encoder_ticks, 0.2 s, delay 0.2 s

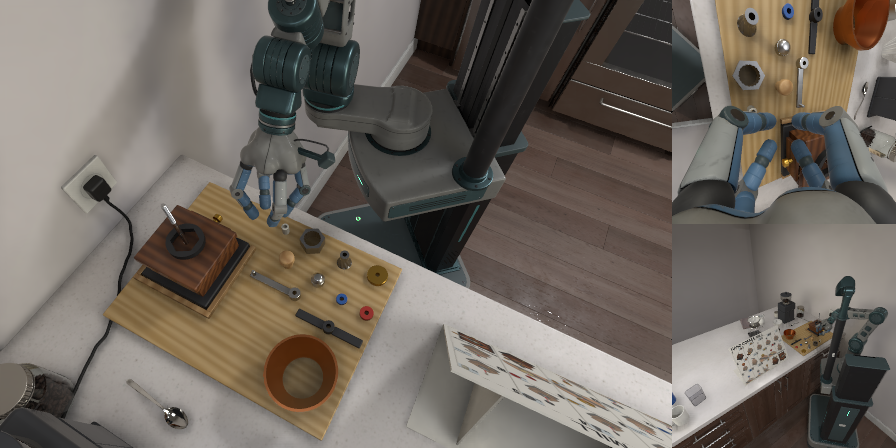R joints 23 -82 -22 137 1 38 53, 391 213 1027, 25 38 -89, 96 2 28, 36, tips 0 -27 157, 27 0 158, 0 28 157, -28 0 158. Torso joints 581. Base. Camera 377 648 1699, -13 -49 -87, -97 24 1
2311,1119,1800,3607,2064,2476,2649,36,0,-27,157,27,0,158,0,28,157,-28,0,158,581,0,0,2048

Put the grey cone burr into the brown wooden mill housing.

2209,1067,1817,3563,2052,2548,2810,36,0,-28,157,28,0,158,0,27,157,-28,0,158,581,0,0,2048
